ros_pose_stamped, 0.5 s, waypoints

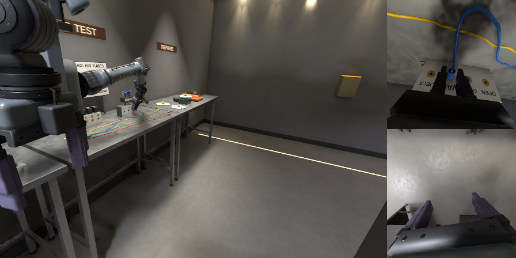R 530 -408 297, 0 0 -100, 0 100 0, 94. L -38 819 59, -44 9 -89, -21 -98 0, 25. Base. Camera 776 -585 470, -17 92 -35, 98 20 7
right_pose: {position: {x: 0.5305, y: -0.4078, z: 0.2968}, orientation: {x: 0.000, y: -1.000, z: 0.000, w: 0.000}}
right_gripper: {position: 0.0940}
left_pose: {position: {x: -0.0376, y: 0.8188, z: 0.0590}, orientation: {x: -0.968, y: 0.104, z: 0.229, w: 0.024}}
left_gripper: {position: 0.0254}
base: {forward: 0.0000, left: 0.0000, turn_left: 0.000}

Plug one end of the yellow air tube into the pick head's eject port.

right_pose: {position: {x: 0.5307, y: -0.4080, z: 0.2971}, orientation: {x: 0.000, y: -1.000, z: 0.000, w: 0.000}}
left_pose: {position: {x: -0.0149, y: 0.8359, z: 0.0939}, orientation: {x: -0.952, y: 0.184, z: 0.241, w: 0.048}}
left_gripper: {position: 0.0302}
base: {forward: 0.0001, left: 0.0000, turn_left: 0.000}
